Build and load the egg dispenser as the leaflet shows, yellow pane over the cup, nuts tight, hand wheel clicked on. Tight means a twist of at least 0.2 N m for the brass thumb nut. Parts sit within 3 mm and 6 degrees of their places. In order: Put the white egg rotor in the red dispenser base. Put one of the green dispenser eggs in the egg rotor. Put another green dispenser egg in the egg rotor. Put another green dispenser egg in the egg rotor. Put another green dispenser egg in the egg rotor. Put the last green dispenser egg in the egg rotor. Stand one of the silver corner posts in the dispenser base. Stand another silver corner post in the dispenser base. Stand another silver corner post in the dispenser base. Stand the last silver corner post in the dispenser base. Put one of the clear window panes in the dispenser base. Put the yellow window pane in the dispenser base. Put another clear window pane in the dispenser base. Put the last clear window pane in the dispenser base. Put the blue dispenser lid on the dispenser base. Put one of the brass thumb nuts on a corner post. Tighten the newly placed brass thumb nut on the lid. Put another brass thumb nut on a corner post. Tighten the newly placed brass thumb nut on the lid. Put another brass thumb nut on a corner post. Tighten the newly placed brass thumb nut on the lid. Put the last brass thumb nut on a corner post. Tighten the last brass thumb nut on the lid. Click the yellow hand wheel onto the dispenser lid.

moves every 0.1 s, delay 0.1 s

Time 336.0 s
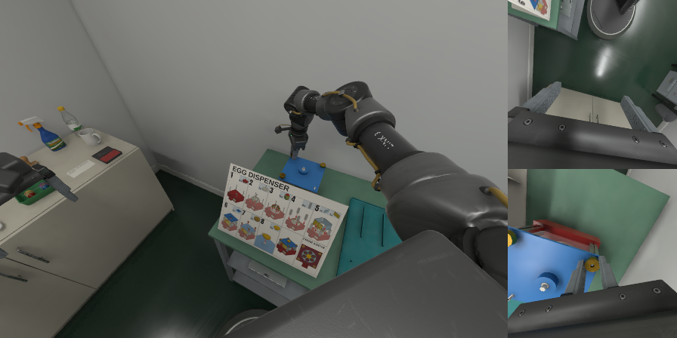C547 R549649410500600500502500600025e562557352 L401580291500600500461500408110e369495240

R500500500500562500500
R500500500500561500500
R500500500500561500500e497504500
R500500500501561500500
R500500500501561500500e504500500
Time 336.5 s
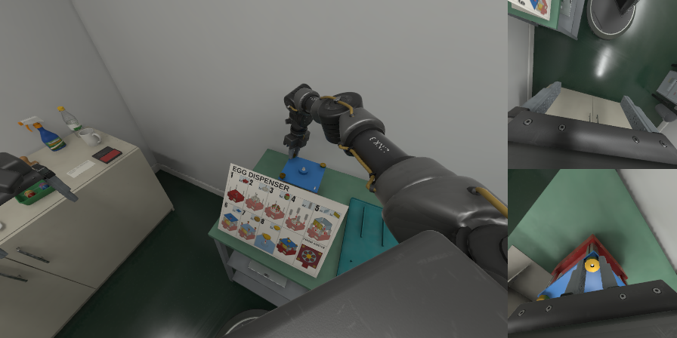C547 R549648410500600500588500548025e558562352 L401580291500600500461500408110e369495240

R501499500500562500500e499499500
R501500500500562500500e498499500
R501500500500562500500e499500500
R500500500500562500500e499500500
R500500500500563500500e498500500
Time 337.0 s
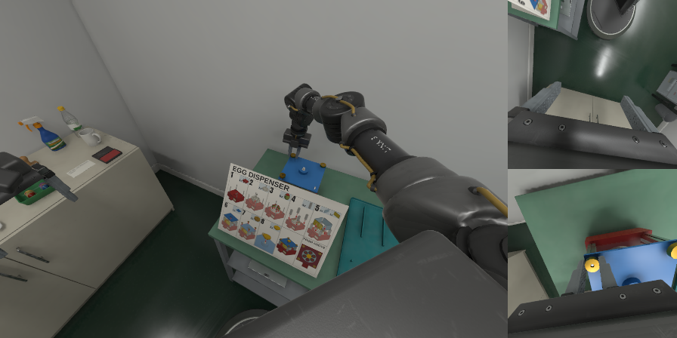C547 R550649410500600500586500449024e559562352 L401580291500600500461500408110e369495240

R500499500500562500500e498500500
R501499500500562500500e499500500
R501499500500562500500e500500500
R501499500500562500500e499500500
R501499500500561500500e499500500
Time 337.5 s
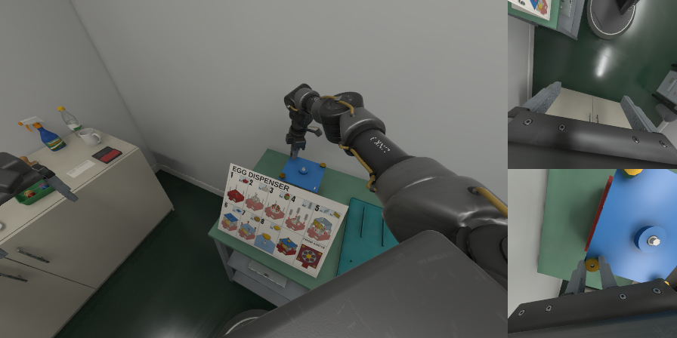C547 R549649410500600500498500400024e558562352 L401580291500600500461500408110e369495240

R501499500500562500500e498500500
R501499500500562500500e498501500
R500499500500563500500e500499500
R500499500500562500500e501499500
R500499500500561500500e502498500
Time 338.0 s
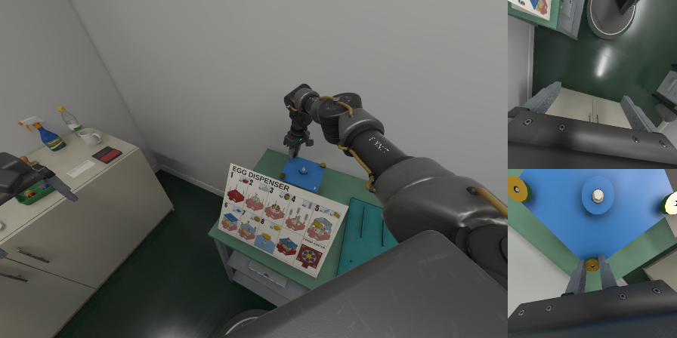C547 R549649410500600500412500452024e558562352 L401580291500600500461500408110e369495240

R501499500500562500500e499501500
R501499500500557500510e499501500
R501499500500538500508
R501499500500512500500
R500500499500480500500
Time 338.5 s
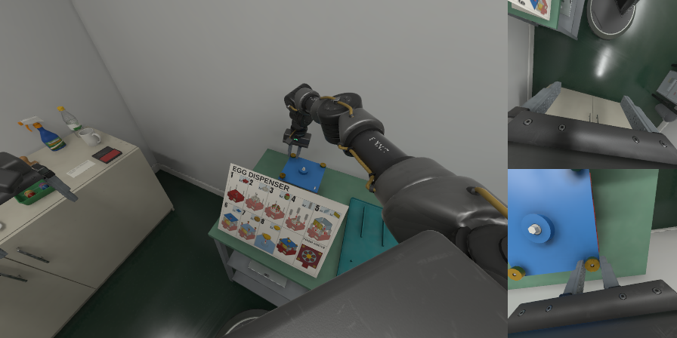C547 R550648410500600500409500542034e558562352 L401580291500600500461500408110e369495240

R500500499500455500500
R500500500500441500500
R500500500500438500500e507487501
R500500499500438500500
R500499499500439500500e504494501
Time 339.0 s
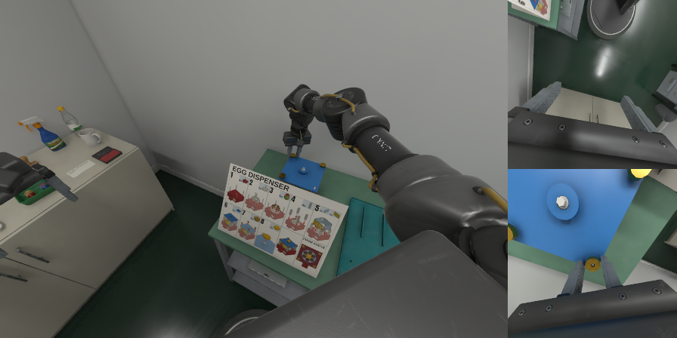C547 R549649410500600500403500475032e560559352 L401580291500600500461500408110e369495240

R500500500500439500500
R500500500500438500500e499502501
R500500500500438500500
R500500500500438500500e499503500
R500499500500438500500e499501500
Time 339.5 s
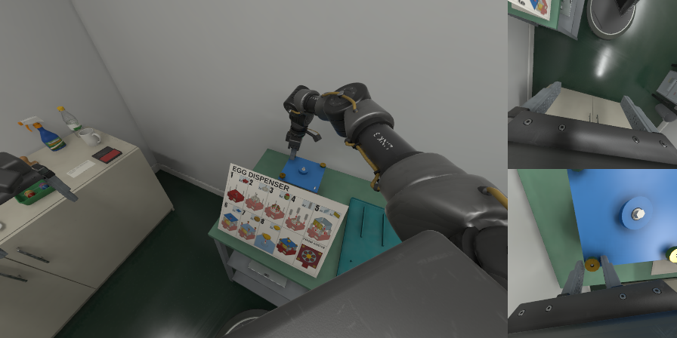C547 R549649410500600500473500404032e561557352 L401580291500600500461500408110e369495240

R500500500500439500500e500501499
R500500500500438500500e501498499
R500500500500438500500e500500500
R500499500500439500500e500500500
R500500500500439500500e501501499
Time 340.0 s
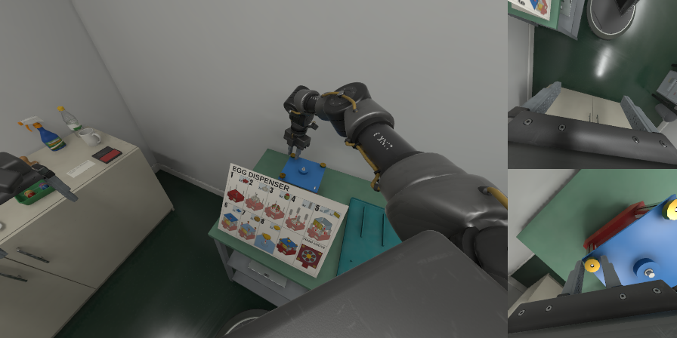C547 R549648410500600500570500428032e561557352 L401580291500600500461500408110e369495240

R500500500500438500500e501500499
R500500500500438500500e501500499
R500499500500439500500e501499499
R501500499500438500500e502500500
R500500500500438500500e500500499
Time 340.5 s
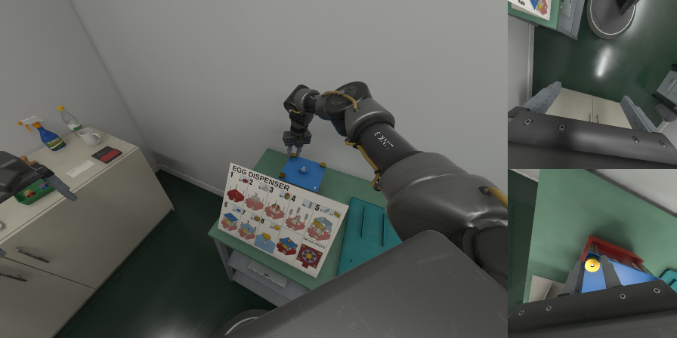C547 R549648410500600500597500524032e562556352 L401580291500600500461500408110e369495240

R500500500500438501500e501499500
R499500500500438501500e500501500
R501499500500438500500
R500500499500438500500e500499500
R500500500500442500486
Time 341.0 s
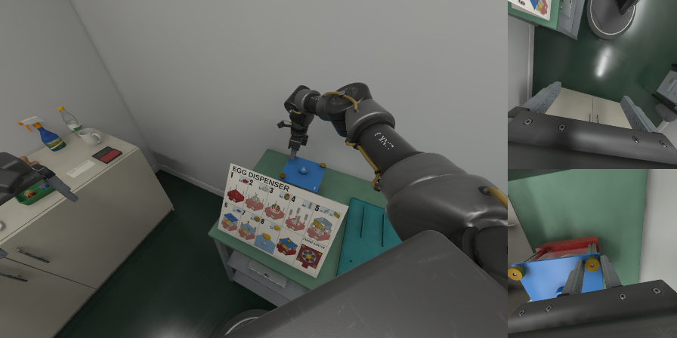C547 R550649410500600500528500596032e562557352 L401581291500600500461500408110e369495240

R500500499500461500500
hold
hold
hold
R500499500500500500492
hold
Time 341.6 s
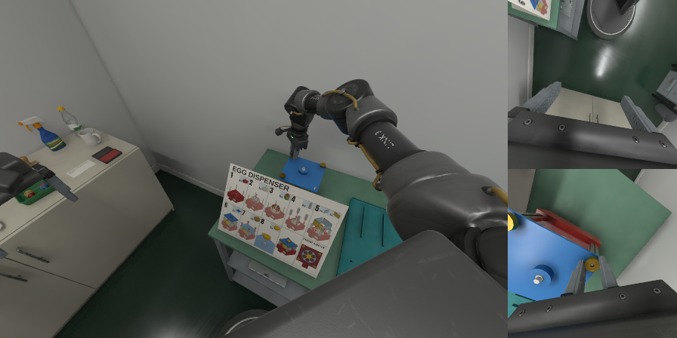C547 R550649410500600500474500596025e562555352 L401580291500600500461500408110e369495240

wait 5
R499499500
hold
hold
R499499500500524500500
R499499500500547500500
R499499500500561500500
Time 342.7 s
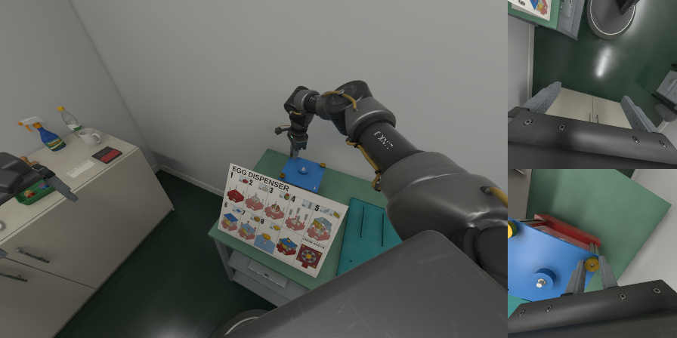C547 R549649410500600500492500600025e562556352 L401580291500600500461500408110e369495240

R499499500500562500500
R499499500500562500500
R499499500500562500500
R500499501501562500500e499503500
R500499501501563500500e504499500
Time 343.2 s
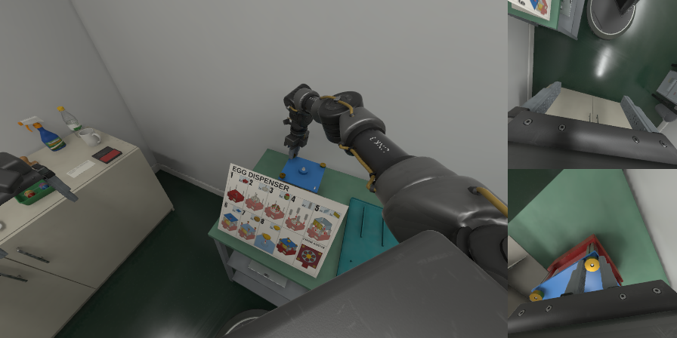C547 R549649410500600500582500558025e558562352 L401580291500600500461500408110e369495240

R500499501501563500500e505498500
R500499501500562500500e499499500
R500499501500562500500
R500499501500561500500e498500500
R500499501500562500500e501498500
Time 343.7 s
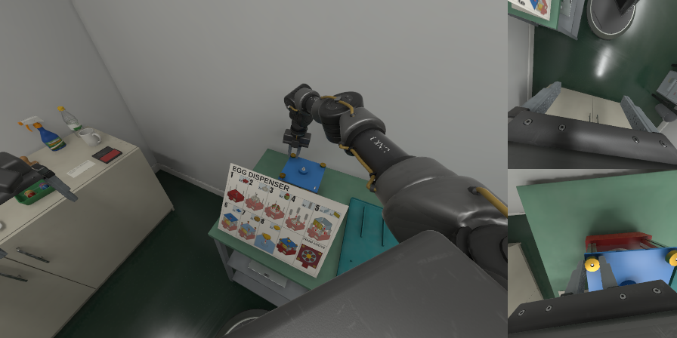C547 R549649410500600500591500458025e558562352 L401580291500600500461500408110e369495240

R500498501500562499500e501497500
R501498501500562499500
R501498500500562499500e498499500
R501498500501562500500e501499500
R501498500501562500500e502499500
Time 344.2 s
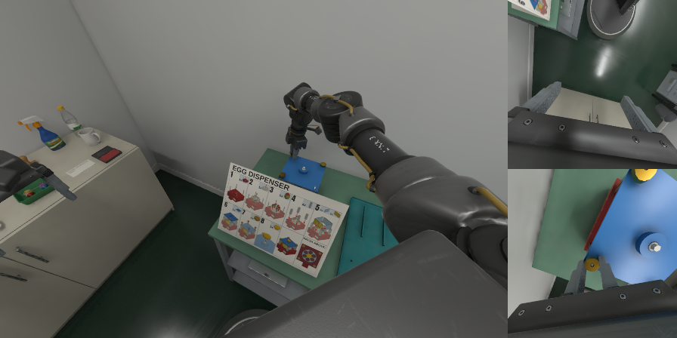C547 R549648410500600500509500400025e558562351 L401580291500600500461500408110e369495240

R501498500500561500500e500499500
R501498500500562500500e501498502
R501498500500563500500e500499501
R500498500500562500500e499499500
R500498499500562500500e500500500
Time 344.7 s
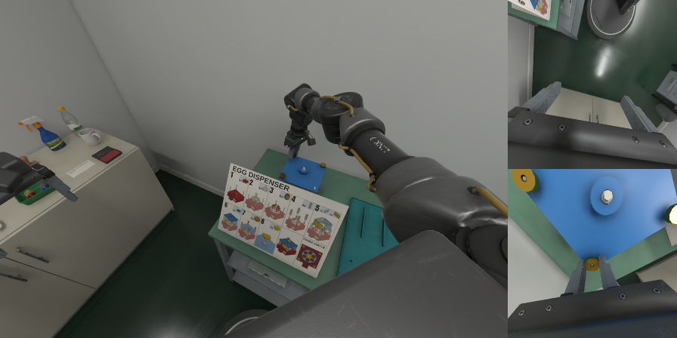C547 R549649410500600500418500442025e558562351 L401580291500600500461500408110e369495240

R500498499500558500500e500500500
R500499499500539500500e500500500
R500499499500518500500
hold
hold
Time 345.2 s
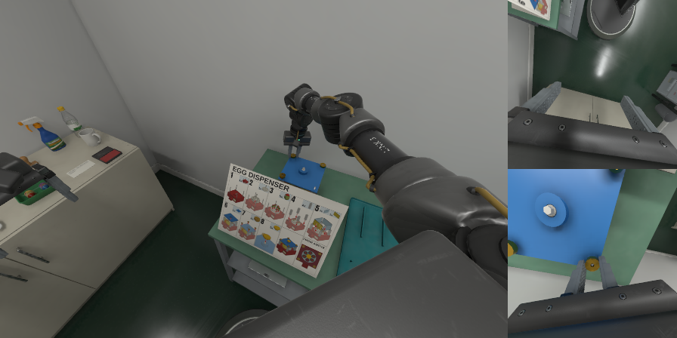C547 R549649410500600500400500505025e558562351 L401581291500600500461500408110e369495240

hold
R500499500499500500510
Re497498500
hold
hold
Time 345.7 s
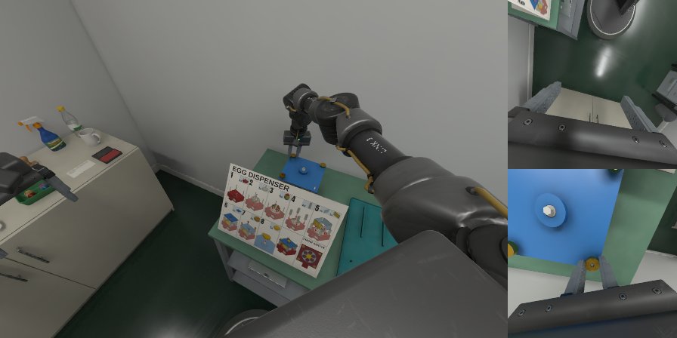C547 R549648410500600499400500505032e556562351 L401580291500600500461500408110e369495240

hold
hold
R500500500500487500500
R500500500500465500500
R500500500501447500500
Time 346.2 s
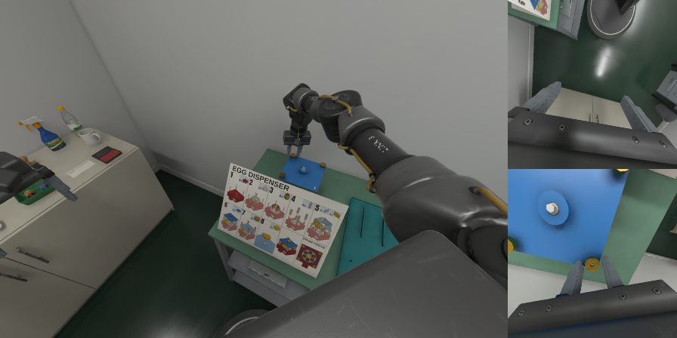C547 R549648410500600499400500500034e558561352 L401580291500600500461500408110e369495240

R501500499500440500500
R501499499500439500500
R500500499500438500500e503496501
R500500500500451500500
R500500500500473500500
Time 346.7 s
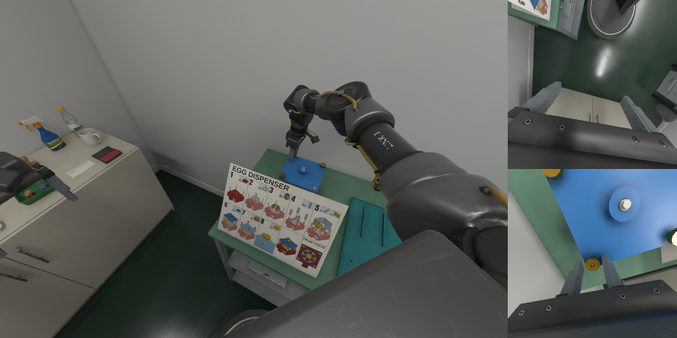C547 R549648410500600500444500417034e561556352 L401580291500600500461500408110e369495240

hold
hold
hold
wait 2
R500501500
hold
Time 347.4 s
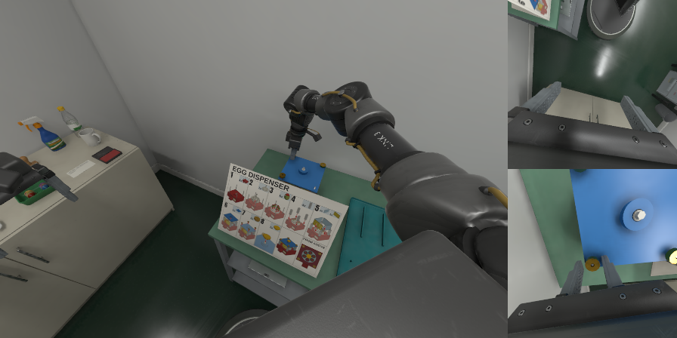C547 R549648410500600500464500407034e562556352 L401580291500600500461500408110e369495240

hold
hold
R500496500
R500492500
R500486500e502495500
R500482499
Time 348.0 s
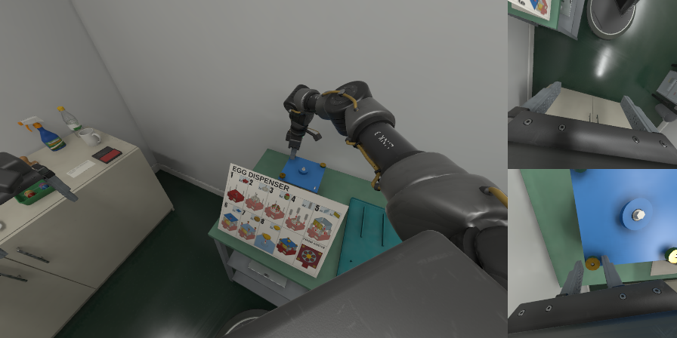C547 R549647410500600500464500407034e562556352 L401580291500600500461500408110e369495240

R500483499
R500488500
R500494500
hold
hold
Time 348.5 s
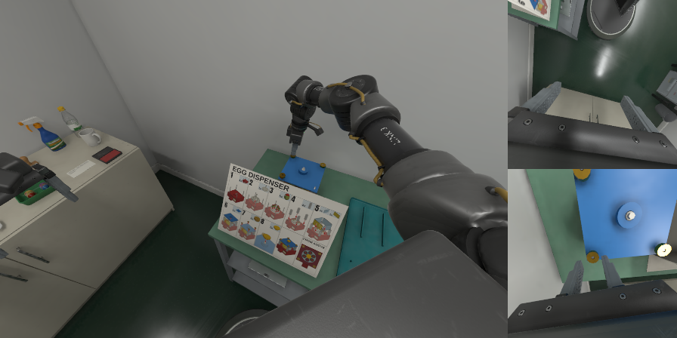C547 R550641410500600500464500407034e563553352 L401581291500600500461500408110e369495240

hold
B500500496
B500500484
B500500467
R503501500 L502500501 B500500451
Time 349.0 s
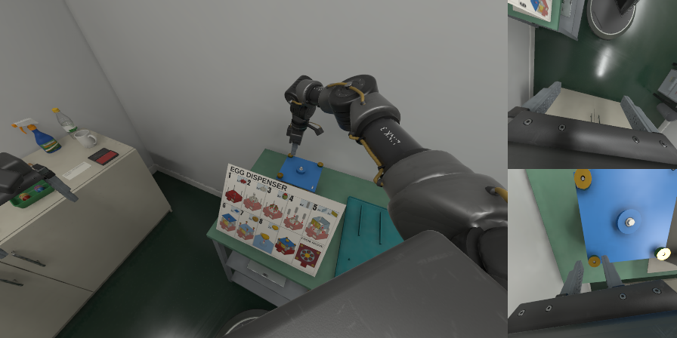C547 R550641410501600500464500407034e562553353 L401581291500600500461500408110e369495239

R504501500 L504499502 B500500438
R504501500 L504499502 B500500432
B500500430
B500500433
B500500442
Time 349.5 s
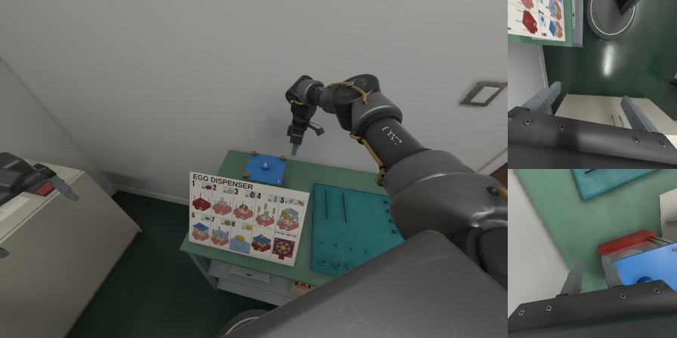C547 R550641410500600500464500407034e560552353 L401581291500600500461500408110e368495236

B500500454
R498499500 B500500470
B500500486
R496499500 L498500498
R497499499 L497500498
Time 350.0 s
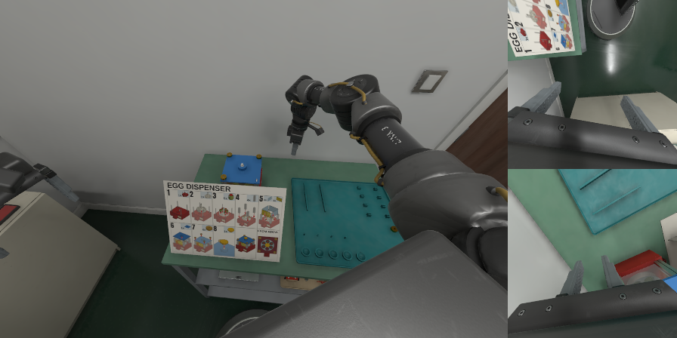C547 R550641410500600500464500407034e563552352 L401580291500600500461500408110e368495240

hold
hold
hold
hold
hold
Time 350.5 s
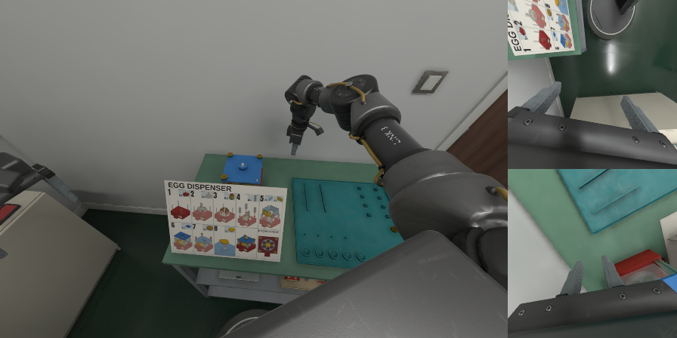C547 R549641410500600500464500407034e563552352 L401580291500600500461500408110e369495240

hold
hold
R503501497500498500503
R508502495500495500500
R516504490500489500500
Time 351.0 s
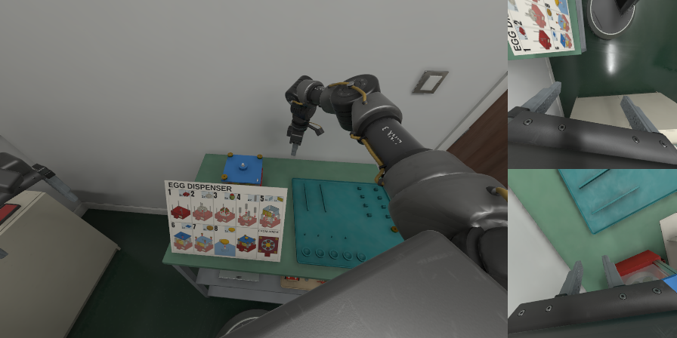C547 R550641410500600500466500406037e564552352 L401581291500600500461500408110e369495240

R522505485500485500500
R526507480500481500500
R527507479500480500500
R529508478500479500500
R529508479500479501500
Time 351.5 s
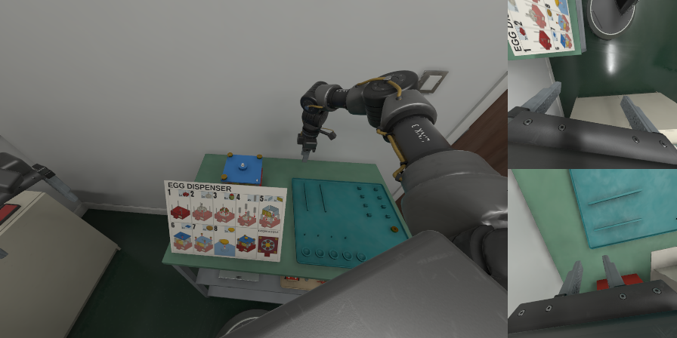C547 R561644401501600500494500400037e581549350 L401580291500600500461500408110e369495240

R529508478500479501500e538501488
R529508478499478500500e536502487 Le499500500
R530508478500478500500e534500486
R530509478500479500500e532501485
R529506479500479500500e532502484 Le501499498
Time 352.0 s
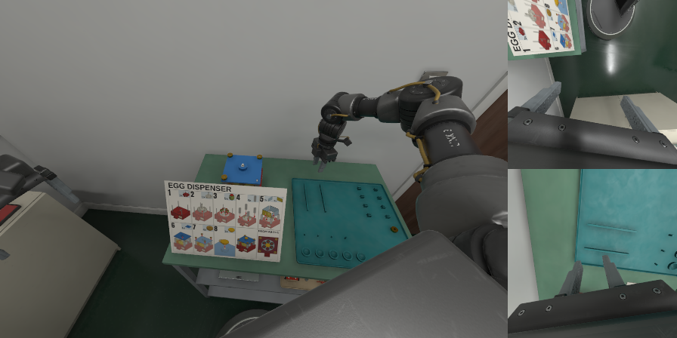C547 R576649390500600501530500405037e599550344 L401581291500600500461500408110e368496240

R529508478500479500500e529505484
R529509478499478500500e530505482 Le503505496
R529506479500479500500e529503481
R529510478500479500500e529508481
R529507478500479500500
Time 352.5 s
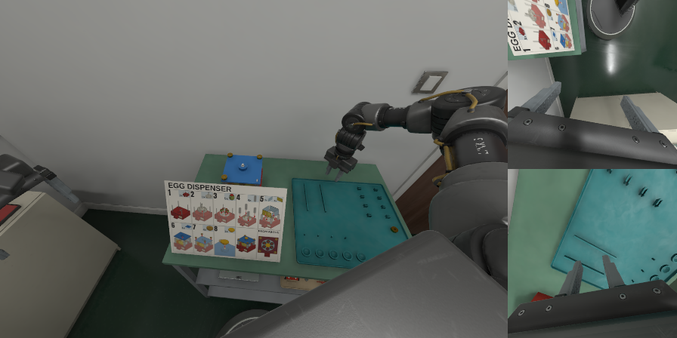C547 R590652380500600500562500422037e614551335 L401581291500600500461500408110e369495240

R529507478500479500500
R529508478500479500500
R529508479500479500500e524507478
R529508479499479500500
R530508478500478500500
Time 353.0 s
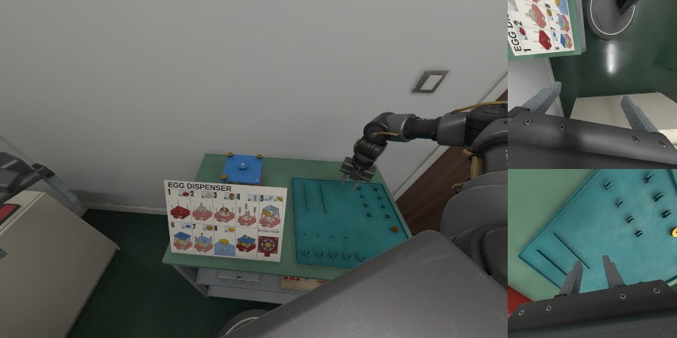C547 R604656369500600501586500449037e627552325 L401580291500600500461500408110e369495240

R530508478500478500500
R529508478500479500500
R529508478500479500500
R529508478500479500500
R529508478500478500500
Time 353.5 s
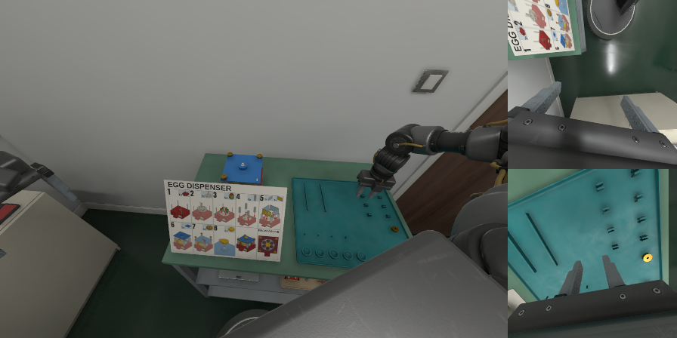C547 R618659359500600500599500483037e636554314 L401580291500600500461500408110e369495240

R529508478500478500500
R529508478500479500500
R529508479500479500500
R529508479500479500500
R529508478500478500500
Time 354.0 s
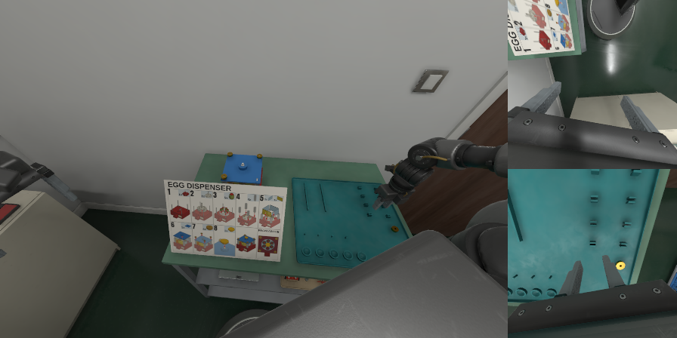C547 R632664348499600500598500520037e643555302 L401580291500600500461500408110e369495240

R529508479500479500500e508498483
R528508479500479500500e508498485
R526508481500479500500e506497487
R522510483500482500500
R517512487500487500500
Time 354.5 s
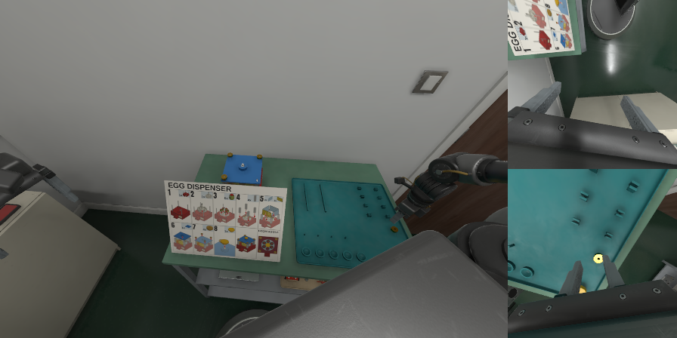C547 R646669338500600500585501553037e647556294 L401581291500600500461500408110e369495240

R511516492500493500500
R506516496
R502511499
hold
hold
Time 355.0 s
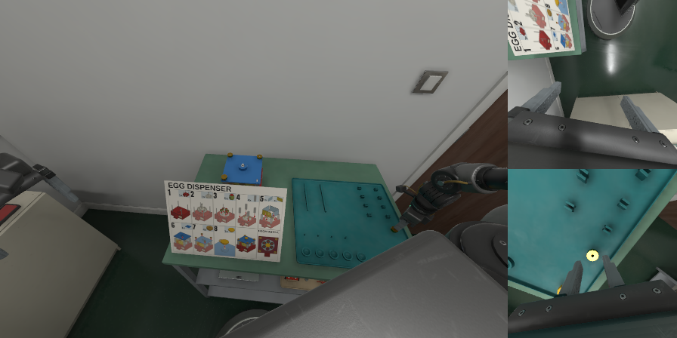C547 R650675335499600500580501560037e646557295 L401581291500600500461500408110e369495240

hold
hold
hold
hold
R500505500
R500511499
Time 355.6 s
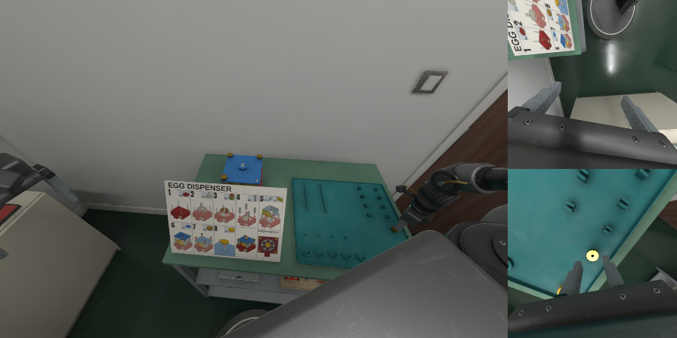C547 R650675335499600500580501560037e646557296 L401581291500600500461500408110e369495240

R500519498500500499500
R500524499
R500522499
R500516500e494510507
Re499506500
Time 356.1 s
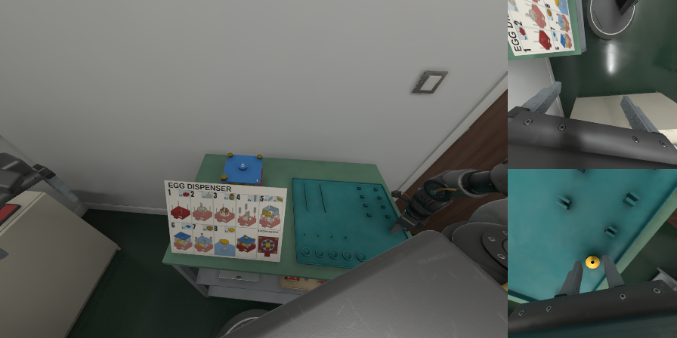C547 R650684335500600500580500560037e643560303 L401581291500600500461500408110e369495240

hold
R500499500
R500500500500500500480
hold
hold
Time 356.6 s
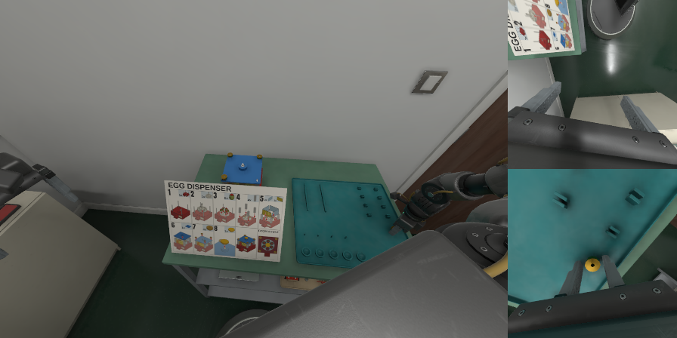C547 R650686335500600500580500560037e642562303 L401581291500600500461500408110e369495240

hold
hold
hold
R497497500500499500500
R492492502500497500500
R479487506501492500500
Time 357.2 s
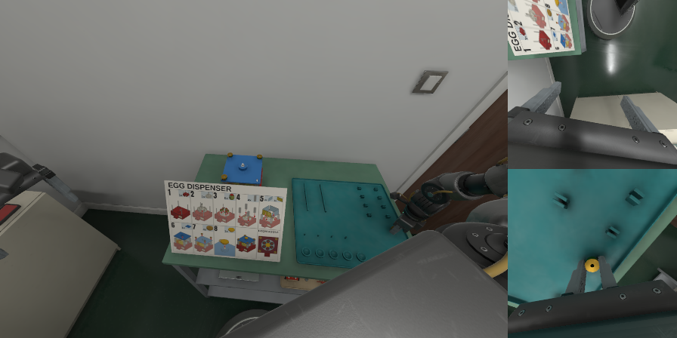C547 R650685334500600500580500560024e643562303 L401581291500600500461500408110e369495240

R465483509500487500500
R454479512500483500500
R448477514500481500500
R446477515500479500500
R445477515500479500500
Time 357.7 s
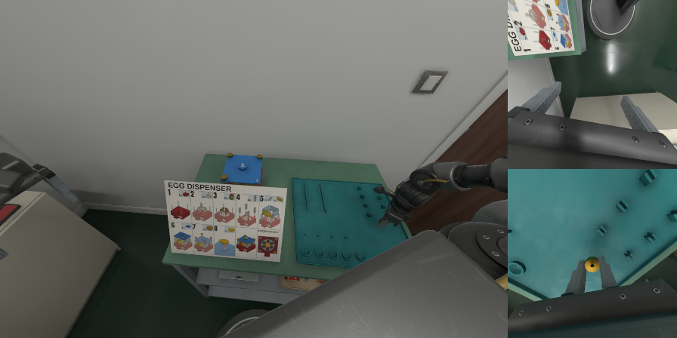C547 R633677339500600501564499576024e643559302 L401581291500600500461500408110e369495240

R446477515499480500500
R447477514499480500500
R446477514499479500500
R446477514500480500500
R445477515500480500500
